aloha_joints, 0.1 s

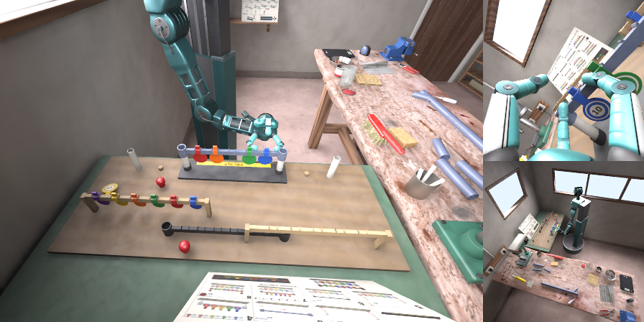R joints -101 11 76 -143 -81 -77, 201 451 152, 88 44 20, 19 6 -98, 61, tips 0 -36 152, 36 21 151, -33 19 151. Torso joints 557. Base. Camera 723 642 612, -62 -34 -71, -49 87 1
[-1.754, 0.198, 1.324, -2.494, -1.416, -1.341, 0.41, 0.000, -0.036, 0.152, 0.036, 0.021, 0.151, -0.033, 0.019, 0.151, 0.557, 0.000, 0.000, 0.000]

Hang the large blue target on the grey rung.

[-1.743, 0.204, 1.301, -2.488, -1.414, -1.327, 0.52, 0.000, -0.036, 0.152, 0.044, 0.026, 0.154, -0.045, 0.027, 0.153, 0.557, 0.000, 0.000, 0.000]
